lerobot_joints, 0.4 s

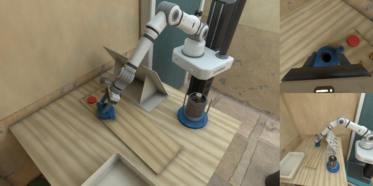R joints -12 55 78 -54 21 -103, 821 89 72, 58 -18 -80, -30 -95 -1, 68. Torso joints 574. Base. Camera 1021 757 778, -41 -62 -67, -84 55 0
{"j1.pos": -11.5, "j2.pos": 55.5, "j3.pos": 78.3, "j4.pos": -54.5, "j5.pos": 20.8, "j6.pos": -103.4, "grip.pos": 62, "t1.pos": 574.2, "forward.pos": 0.0, "left.pos": 0.0, "turn_left.pos": 0.0}

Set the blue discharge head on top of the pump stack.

{"j1.pos": -11.6, "j2.pos": 56.8, "j3.pos": 78.2, "j4.pos": -57.1, "j5.pos": 20.1, "j6.pos": -100.6, "grip.pos": 62, "t1.pos": 574.3, "forward.pos": 0.0, "left.pos": 0.0, "turn_left.pos": 0.0}
